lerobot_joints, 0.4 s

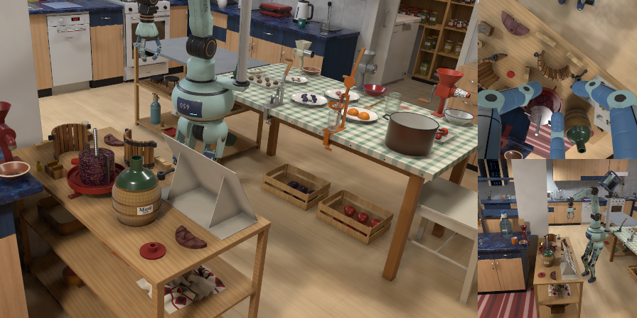R joints 7 2 106 1 67 -82, 404 -46 486, 0 0 -100, 25 97 0, 44, tips 0 -30 147, 26 15 147, -26 15 147. Torso joints 321. Base. Camera 2097 1109 1021, -83 -34 -44, -41 91 8
{"j1.pos": 6.8, "j2.pos": 2.5, "j3.pos": 106.5, "j4.pos": 0.6, "j5.pos": 67.0, "j6.pos": -82.4, "grip.pos": 31, "thumb_x.pos": 0.0, "thumb_y.pos": -30.3, "thumb_z.pos": 146.8, "index_x.pos": 26.1, "index_y.pos": 14.6, "index_z.pos": 146.8, "middle_x.pos": -26.1, "middle_y.pos": 15.2, "middle_z.pos": 146.8, "t1.pos": 320.8, "forward.pos": 0.0, "left.pos": 0.0, "turn_left.pos": 0.0}

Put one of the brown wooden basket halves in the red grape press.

{"j1.pos": 14.5, "j2.pos": 11.8, "j3.pos": 103.8, "j4.pos": 1.2, "j5.pos": 60.3, "j6.pos": -90.4, "grip.pos": 32, "thumb_x.pos": 0.0, "thumb_y.pos": -31.2, "thumb_z.pos": 147.0, "index_x.pos": 27.3, "index_y.pos": 15.0, "index_z.pos": 146.8, "middle_x.pos": -27.3, "middle_y.pos": 16.0, "middle_z.pos": 146.8, "t1.pos": 320.7, "forward.pos": -0.1, "left.pos": 0.0, "turn_left.pos": 0.0}
